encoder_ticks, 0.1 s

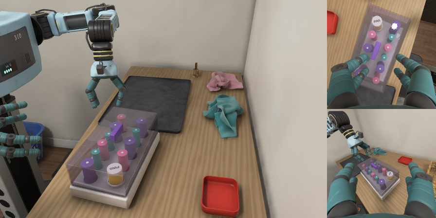R joints -10 40 44 121 -71 79 -122, 426 -320 323, 60 76 -26, 74 -65 -17, 112, tips 19 -66 131, 19 66 131, -19 66 131, -19 -66 131. L joints 98 18 -87 88 -84 76 -90, 490 -52 247, 11 -30 -95, -94 -33 -1, 59, tips 19 38 131, 19 -37 130, -19 -37 131, -19 37 131. Torso joints 702. Base. Camera 864 -713 682, -23 82 -53, 96 27 -1
1934,2508,2545,3430,1244,2945,663,112,19,-66,131,19,66,131,-19,66,131,-19,-66,131,3157,2248,1054,3051,1094,2918,1026,59,19,38,131,19,-37,130,-19,-37,131,-19,37,131,702,0,0,2048

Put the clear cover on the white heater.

1934,2508,2545,3428,1244,2945,662,112,19,-66,131,19,66,131,-19,66,131,-19,-66,131,3160,2336,1059,3196,1047,2857,1189,60,19,38,131,19,-38,131,-19,-38,131,-19,38,131,702,0,0,2048
